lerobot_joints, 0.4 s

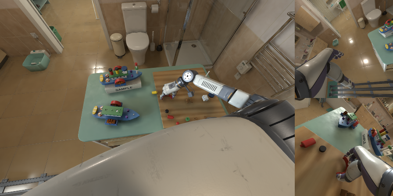R joints 5 55 -26 95 86 -58 -68, 418 -306 31, 0 -1 -100, 29 96 0, 41, tips 14 9 124, 14 86 125, 6 44 68, -10 40 61, -21 40 55. L joints -49 78 99 113 94 -103 11, 338 506 532, 0 0 -100, -100 0 0, 96, tips 15 12 123, 21 -106 124, 4 -106 125, -13 -107 122, -28 -104 102. Torso joints 873. Base. Head -23 60. Camera 111 -26 707, 46 -19 -87, -39 -92 0
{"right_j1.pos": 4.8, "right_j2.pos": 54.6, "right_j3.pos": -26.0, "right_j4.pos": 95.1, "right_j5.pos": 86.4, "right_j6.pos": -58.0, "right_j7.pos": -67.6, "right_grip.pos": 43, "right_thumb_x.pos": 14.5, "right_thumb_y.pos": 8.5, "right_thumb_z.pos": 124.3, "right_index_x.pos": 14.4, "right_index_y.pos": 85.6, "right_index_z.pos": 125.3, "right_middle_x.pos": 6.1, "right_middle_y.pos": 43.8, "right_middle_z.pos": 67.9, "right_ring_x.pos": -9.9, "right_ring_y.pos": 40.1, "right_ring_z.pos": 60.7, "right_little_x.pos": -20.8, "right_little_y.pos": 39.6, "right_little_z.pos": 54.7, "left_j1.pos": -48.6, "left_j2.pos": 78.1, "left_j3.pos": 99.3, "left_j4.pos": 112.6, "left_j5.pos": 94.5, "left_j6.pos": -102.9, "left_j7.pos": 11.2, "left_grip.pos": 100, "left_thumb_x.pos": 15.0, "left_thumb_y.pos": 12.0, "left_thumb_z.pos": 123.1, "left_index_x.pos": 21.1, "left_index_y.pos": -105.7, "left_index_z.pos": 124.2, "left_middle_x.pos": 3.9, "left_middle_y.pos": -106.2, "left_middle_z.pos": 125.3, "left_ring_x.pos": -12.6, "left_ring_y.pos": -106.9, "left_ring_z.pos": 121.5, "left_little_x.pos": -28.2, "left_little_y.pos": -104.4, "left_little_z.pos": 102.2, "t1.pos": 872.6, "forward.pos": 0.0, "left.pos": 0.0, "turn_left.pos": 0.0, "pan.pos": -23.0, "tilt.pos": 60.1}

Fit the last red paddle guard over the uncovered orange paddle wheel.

{"right_j1.pos": -0.5, "right_j2.pos": 61.3, "right_j3.pos": -21.0, "right_j4.pos": 105.5, "right_j5.pos": 84.0, "right_j6.pos": -52.8, "right_j7.pos": -51.0, "right_grip.pos": 28, "right_thumb_x.pos": 15.9, "right_thumb_y.pos": 30.3, "right_thumb_z.pos": 122.2, "right_index_x.pos": 16.2, "right_index_y.pos": 64.3, "right_index_z.pos": 123.4, "right_middle_x.pos": 6.1, "right_middle_y.pos": 43.9, "right_middle_z.pos": 63.5, "right_ring_x.pos": -9.9, "right_ring_y.pos": 41.1, "right_ring_z.pos": 57.7, "right_little_x.pos": -21.3, "right_little_y.pos": 40.8, "right_little_z.pos": 51.6, "left_j1.pos": -48.6, "left_j2.pos": 78.1, "left_j3.pos": 99.3, "left_j4.pos": 112.6, "left_j5.pos": 94.5, "left_j6.pos": -102.9, "left_j7.pos": 11.2, "left_grip.pos": 100, "left_thumb_x.pos": 15.0, "left_thumb_y.pos": 12.0, "left_thumb_z.pos": 123.1, "left_index_x.pos": 21.1, "left_index_y.pos": -105.7, "left_index_z.pos": 124.2, "left_middle_x.pos": 3.9, "left_middle_y.pos": -106.2, "left_middle_z.pos": 125.3, "left_ring_x.pos": -12.6, "left_ring_y.pos": -106.9, "left_ring_z.pos": 121.5, "left_little_x.pos": -28.2, "left_little_y.pos": -104.4, "left_little_z.pos": 102.2, "t1.pos": 872.7, "forward.pos": 0.0, "left.pos": 0.1, "turn_left.pos": 0.0, "pan.pos": -22.9, "tilt.pos": 60.0}
